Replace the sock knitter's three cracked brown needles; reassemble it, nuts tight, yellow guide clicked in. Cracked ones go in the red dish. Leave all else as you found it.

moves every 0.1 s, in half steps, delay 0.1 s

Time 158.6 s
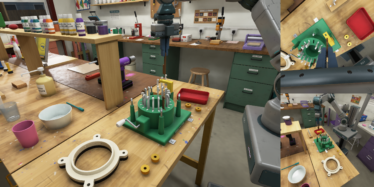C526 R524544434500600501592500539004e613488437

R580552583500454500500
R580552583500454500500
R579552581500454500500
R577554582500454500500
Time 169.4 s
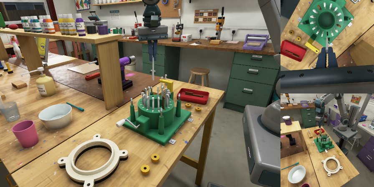C526 R511544420501600500401501487004e596473406

R500566500
R500550500
R500528500
R502510499
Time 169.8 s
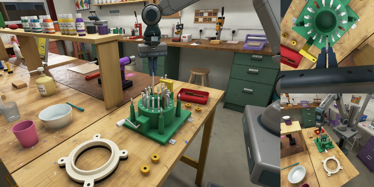C526 R510562420501600500401501487004e593475409

hold
hold
hold
R498502501
R498506501e500504509
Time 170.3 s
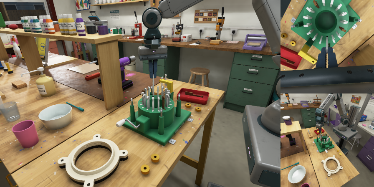C526 R511563420500600501401501487004e593475409

R500510500e500506509
R500512500
R500512500
R499510498
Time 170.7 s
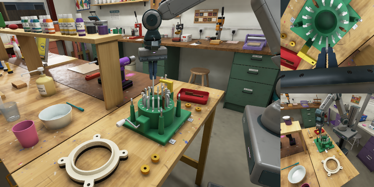C526 R510564420500600500401501487004e592476411

R500508500
hold
hold
hold
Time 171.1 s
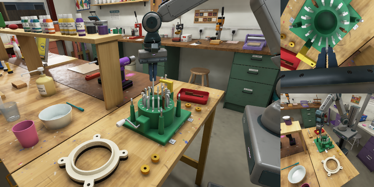C526 R510566420501600501401501487004e592477411

R500510500
R500522500
R500534500
R500538500
R500538500
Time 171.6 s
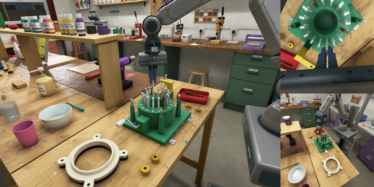C526 R510569420501600501401501487004e591477412

R500530500
R500516500
hold
hold
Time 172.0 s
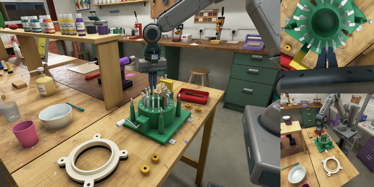C526 R510576420501600501401501487004e589479413

R500500500498500501510
R500500500498500501507
hold
hold
